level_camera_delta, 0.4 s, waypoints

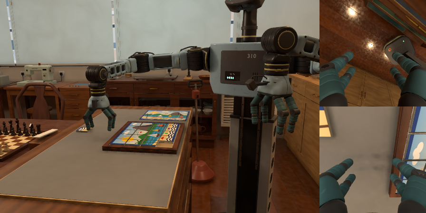R -256 333 1100, 0 100 -1, 98 -1 -18, 76, tips 19 -46 131, 19 46 131, -19 45 131, -19 -46 131. L 302 216 712, 0 100 0, -36 0 93, 75, tips 19 46 130, 19 -46 131, -19 -46 131, -19 46 131. Base. Camera 397, 0 22 97, 100 2 0

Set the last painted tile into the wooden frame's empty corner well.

R398509614500503501500t500500500i500500500m500500500r500500500 L500500500500500500501t500500500i500500500m500500500r500500500 B500500500
